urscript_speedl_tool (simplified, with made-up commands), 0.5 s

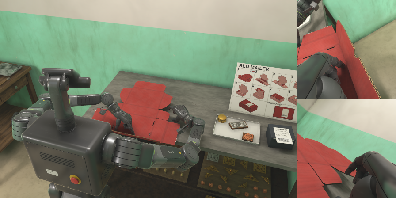R 110 1059 1262, -41 67 62, -37 -74 56, 32, tips 15 15 125, 15 79 125, 7 44 74, -10 40 66, -22 39 60. L -166 1097 1155, -4 99 -13, -96 0 29, 70, tips 15 11 123, 15 -104 124, 6 -44 75, -10 -40 66, -22 -39 60. Base. Camera 1944, -2 60 80, 100 3 0

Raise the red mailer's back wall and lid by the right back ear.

right: speedl(in_tool([0.051, 0.036, 0.037, 0.00, 0.00, 0.00]), a=5)
right: rq_move(170)
right: set_thumb([0.000, 0.000, 0.000])
right: set_index([0.000, 0.000, 0.000])
right: set_middle([0.000, 0.000, 0.000])
right: set_ring([0.000, 0.000, 0.000])
right: set_little([0.000, 0.000, 0.000])
left: speedl(in_tool([0.000, 0.000, 0.002, 0.00, 0.00, 0.00]), a=5)
left: rq_move(73)
left: set_thumb([0.000, 0.000, 0.000])
left: set_index([0.000, 0.000, 0.000])
left: set_middle([0.000, 0.000, 0.000])
left: set_ring([0.000, 0.000, 0.000])
left: set_little([0.000, 0.000, 0.000])
set_base([0.000, 0.000, 0.000])
